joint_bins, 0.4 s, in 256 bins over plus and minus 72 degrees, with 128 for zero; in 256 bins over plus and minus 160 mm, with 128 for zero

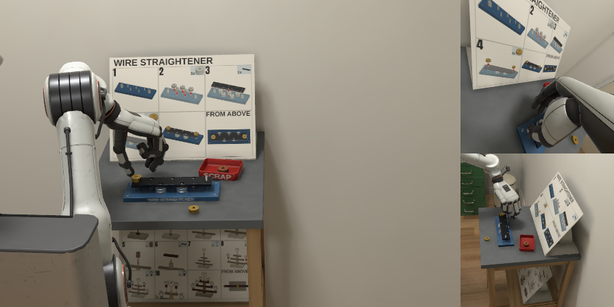R joints -16 24 90 -59 65 68, 715 68 62, 0 0 -100, 66 -75 0, 39, tips 21 37 176, 34 97 178, 9 97 178, -14 57 94, -30 55 85. Torso joints 362. Camera -1057 -428 994, 89 13 -45, 12 -99 -4

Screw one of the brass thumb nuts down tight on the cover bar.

126 118 142 127 125 134 73 128 128 128 128 128 128 128 128 128 128 128 128 128 128 128 128
